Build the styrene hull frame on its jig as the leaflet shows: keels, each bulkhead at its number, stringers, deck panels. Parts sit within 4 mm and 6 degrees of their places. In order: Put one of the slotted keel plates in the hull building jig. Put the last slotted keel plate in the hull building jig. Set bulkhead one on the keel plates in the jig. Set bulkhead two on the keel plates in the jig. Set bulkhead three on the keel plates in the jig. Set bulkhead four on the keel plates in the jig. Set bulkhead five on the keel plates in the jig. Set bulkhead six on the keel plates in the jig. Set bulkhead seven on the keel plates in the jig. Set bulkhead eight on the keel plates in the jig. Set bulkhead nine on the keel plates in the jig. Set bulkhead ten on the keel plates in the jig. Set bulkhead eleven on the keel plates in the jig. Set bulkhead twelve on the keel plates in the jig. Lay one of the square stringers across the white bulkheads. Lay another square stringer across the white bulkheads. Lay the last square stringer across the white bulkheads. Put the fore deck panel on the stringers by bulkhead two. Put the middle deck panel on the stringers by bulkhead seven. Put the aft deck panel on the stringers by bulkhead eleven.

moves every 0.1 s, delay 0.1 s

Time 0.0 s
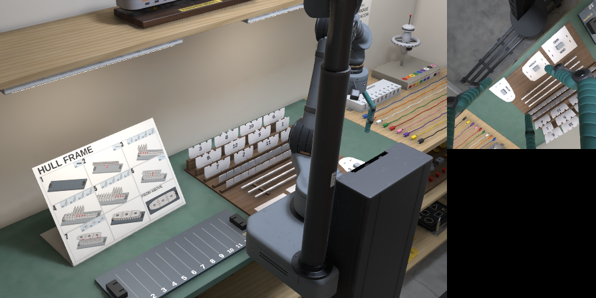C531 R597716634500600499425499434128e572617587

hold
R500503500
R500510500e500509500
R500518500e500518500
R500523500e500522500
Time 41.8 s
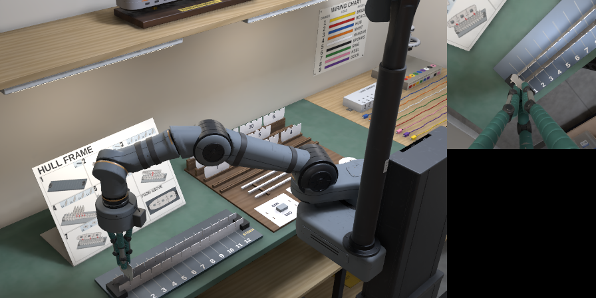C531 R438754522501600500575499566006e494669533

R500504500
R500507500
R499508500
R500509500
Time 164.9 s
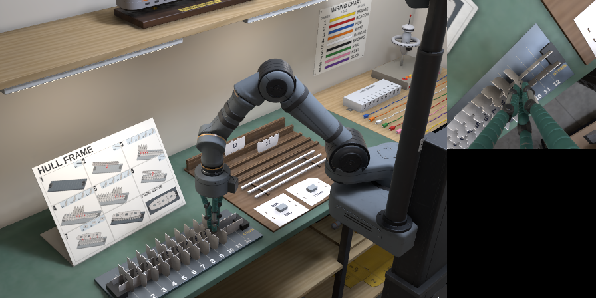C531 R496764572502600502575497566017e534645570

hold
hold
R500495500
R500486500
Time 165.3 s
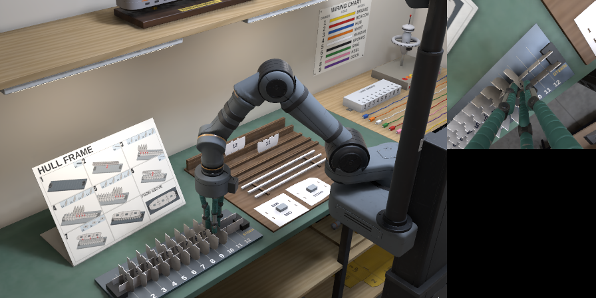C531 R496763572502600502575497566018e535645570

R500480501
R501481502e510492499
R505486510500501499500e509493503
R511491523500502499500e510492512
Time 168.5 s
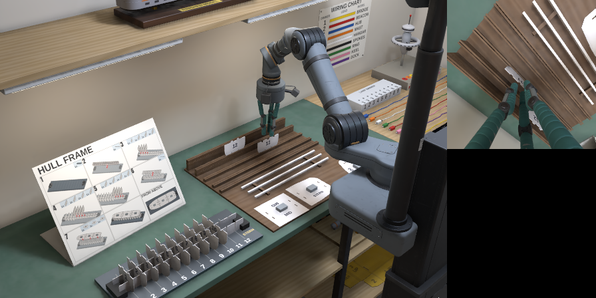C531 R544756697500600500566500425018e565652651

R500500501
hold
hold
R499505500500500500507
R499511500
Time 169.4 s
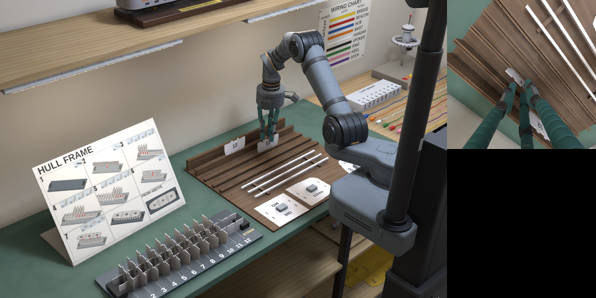C531 R544763698500600500566500425025e564656653

R500504500
hold
hold
R500500500500500500475
hold
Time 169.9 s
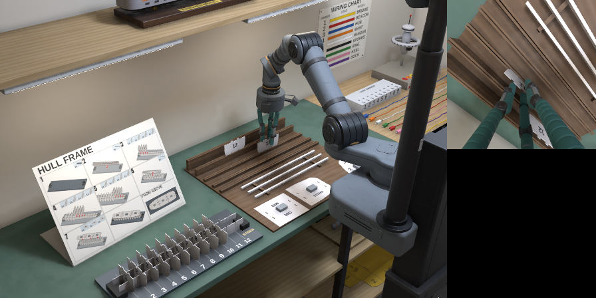C531 R544764698500600500566500425025e563656653

hold
hold
hold
hold
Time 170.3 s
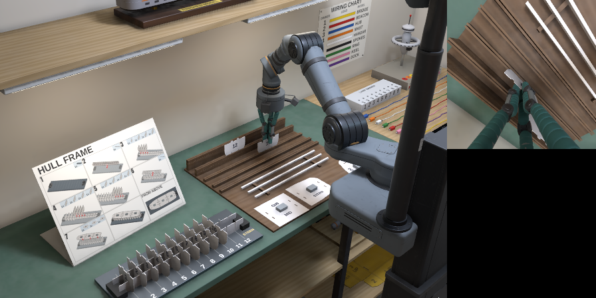C531 R544764698500600500566500425006e563656653

hold
hold
R499498501
R499491501
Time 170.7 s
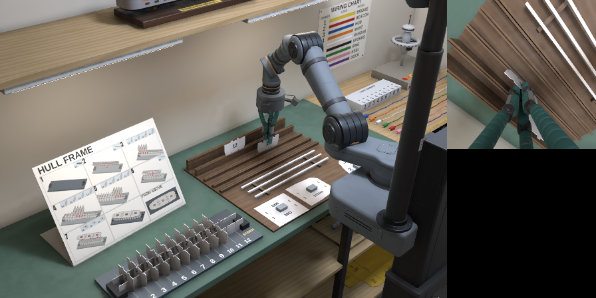C531 R544764697500600500566499425006e563656653

R500483500
R504481496
R509484489
R516490477500499500500
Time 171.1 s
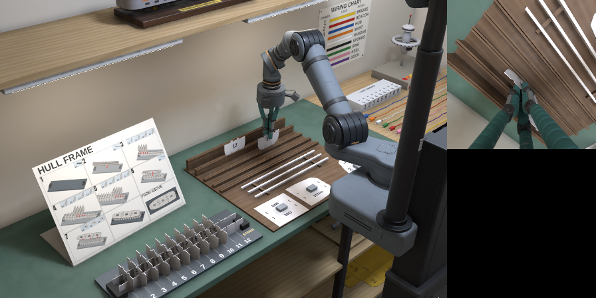C531 R545758696500600500566500425005e566651649

R519494467500496499500e507481474
R510496458499491499500e502482469
R496497453499486499500
R486498454499483499500
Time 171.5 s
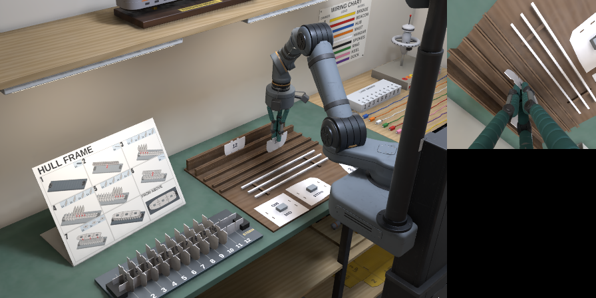C531 R549755679499600501575501433005e567642637

R482498456499481499500
R480498457499481499500
R480498458500481499500
R479498458500481499500
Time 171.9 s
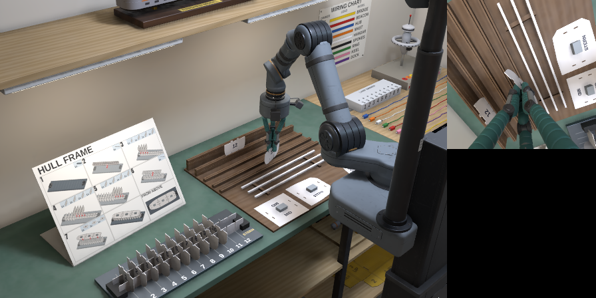C531 R542754662500600500589500454005e563638624

R479498458499481500500
R480498458499481500500
R480497458499481500500
R480497458499481500500
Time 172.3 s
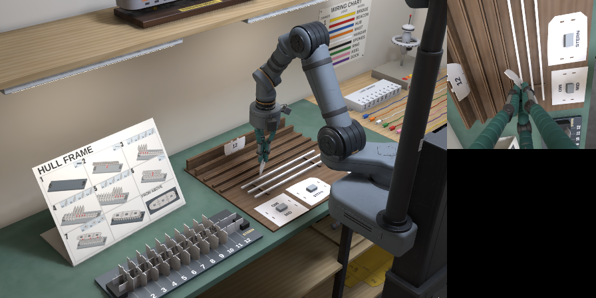C531 R533753642501600500599499485005e559635611

R480498458500482500500
R480498458500482500500
R480497458499481500500
R480498458499481500500e491500472
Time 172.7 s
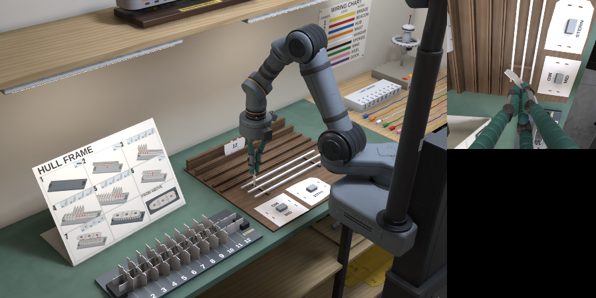C531 R524752623501600501599499513005e555634600

R480498459500481500500
R480497458500481500500
R480497458500481500500
R480498459499481500500
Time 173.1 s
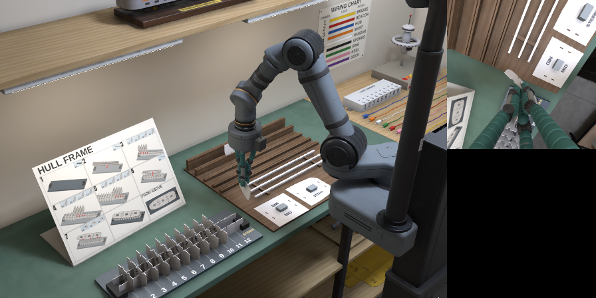C531 R516751607501600501593499538005e552634587

R480498459499482500500
R481498458499484500500
R482499461500486500500
R484500466500490500500
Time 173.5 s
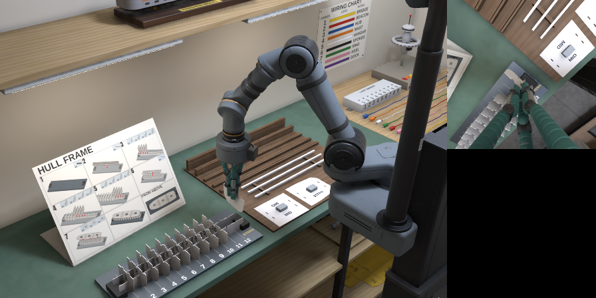C531 R507750587502600501578498562005e548635578

R486502472499495501500
R490505480
R494506487
R497504494500500500500
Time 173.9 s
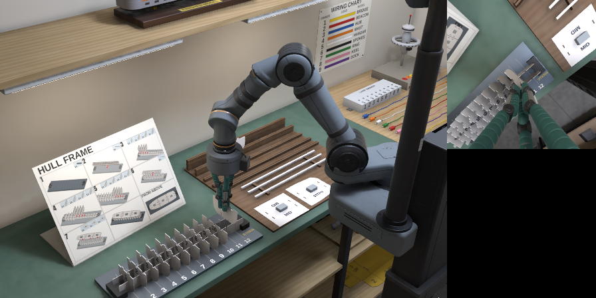C531 R503752578501600501575499566005e545637573

hold
R500500500
hold
hold
hold
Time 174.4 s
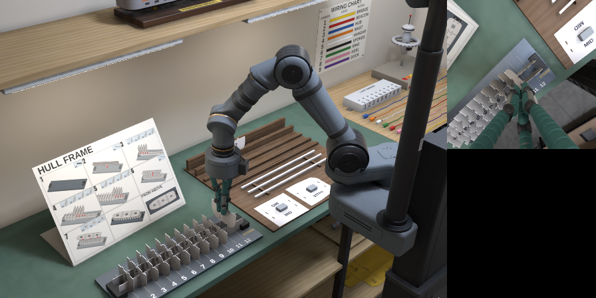C531 R502752578501600501575498566005e544637572

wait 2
R499501500500500499500
R498502500
R499504500
R500506500
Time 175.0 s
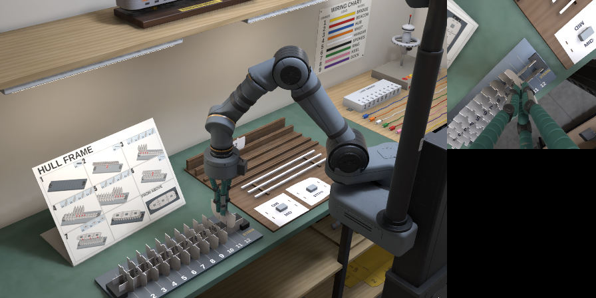C531 R502754578502600501575498566005e543638572

R500508500
R500509500
R500510500
R500510500
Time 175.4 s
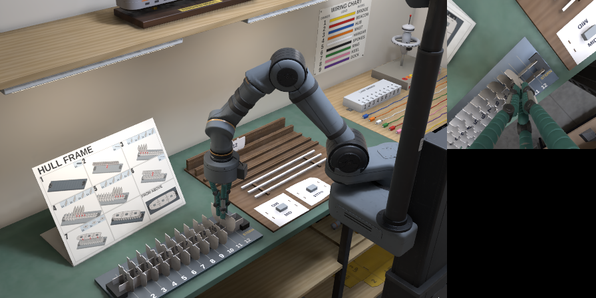C531 R502757577502600501575498566005e541640573

R500510500
R500510500
R500509500
R500509500
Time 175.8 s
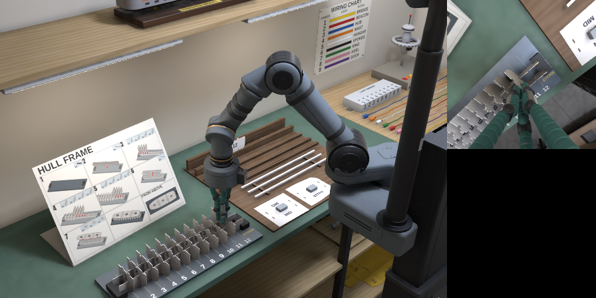C531 R502762578502600501575498566005e538642573

R500507500
R500504500
R500502500
hold
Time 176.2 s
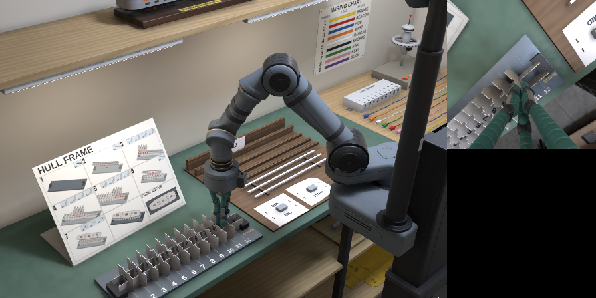C531 R502763578502600501575498566005e537643573

hold
R500501500500500500512
hold
hold
hold
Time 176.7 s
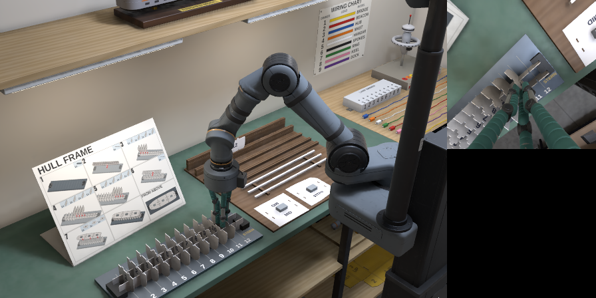C531 R502764578502600501575498566018e537643573

hold
hold
R500495500
R500487500
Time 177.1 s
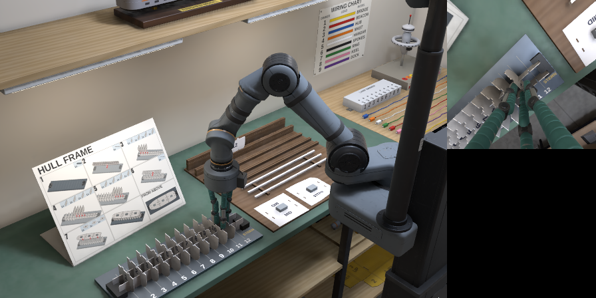C531 R502763578502600501575498566018e537642573

R500481500
R501481501
R503485510500501499500
R507490523500503499500
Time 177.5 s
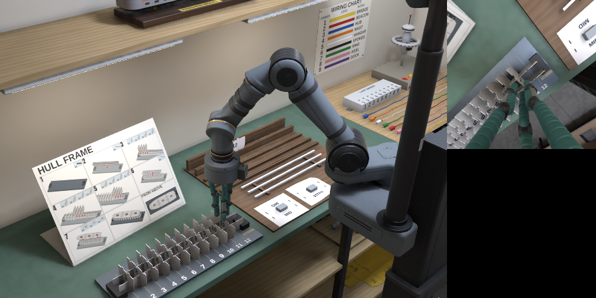C531 R503755579502600501576498565018e542639574

R509494533500507500500e509496516
R512496539500513500500
R513497538500517500500
R512498539500518500500
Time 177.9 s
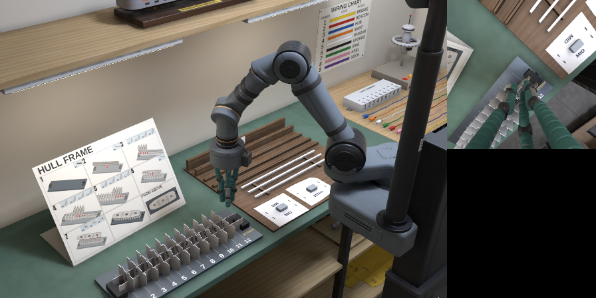C531 R508753597502600500587498548018e546637582

R511498538500518500500
R511499537500519500500
R511499537500519500500
R510499537501518500500
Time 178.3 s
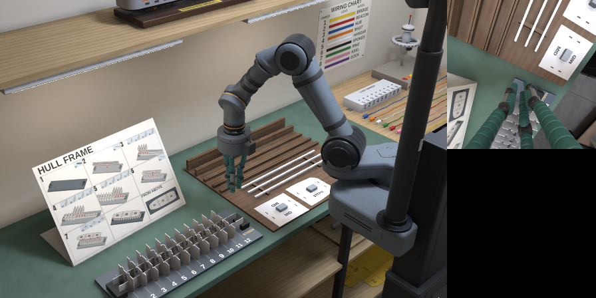C531 R512752611502600499597499525018e548636593

R508498538501518500500
R507498538500518500500
R505498539500518500500
R504499539500518500500
